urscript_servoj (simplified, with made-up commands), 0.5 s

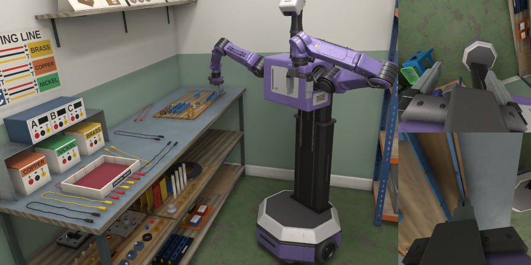R joints 141 54 -87 77 63 -67 46, 51 -770 46, 0 0 -100, -59 81 0, 2. L joints 152 77 66 129 0 -142 111, 318 280 302, 0 0 -100, 0 -100 0, 94. Torso joints 711. Base. Camera 1372 1270 714, -45 -81 -37, -85 51 -8
right: servoj([2.4658, 0.9459, -1.5207, 1.3422, 1.0991, -1.1658, 0.7981])
right: rq_move(248)
left: servoj([2.6527, 1.3459, 1.1604, 2.2601, -0.0025, -2.4744, 1.9386])
left: rq_move(0)
set_torso([0.711])
set_base([0.000, 0.000, 0.0000])

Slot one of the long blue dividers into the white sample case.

right: servoj([2.4743, 0.7637, -1.5266, 1.4661, 1.0924, -1.2172, 0.8647])
right: rq_move(254)
left: servoj([2.6522, 1.3448, 1.1607, 2.2596, -0.0029, -2.4730, 1.9382])
set_base([0.000, 0.000, 0.0003])
